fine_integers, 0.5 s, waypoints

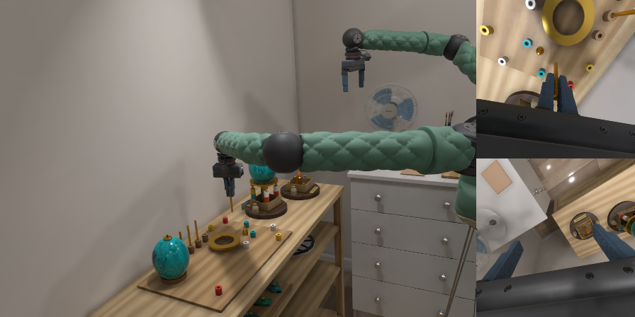R 726 -142 1329, 0 0 -100, 0 100 0, 110. L 858 512 1011, 0 0 -100, 87 49 0, 7. Base. Camera -373 1497 1644, 73 -62 -30, -67 -74 -9
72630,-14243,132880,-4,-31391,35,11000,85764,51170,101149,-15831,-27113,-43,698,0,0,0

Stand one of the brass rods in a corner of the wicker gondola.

72656,-14261,132871,-2,-31397,28,11000,82723,32132,104764,-15828,-27085,23,6,0,6,5
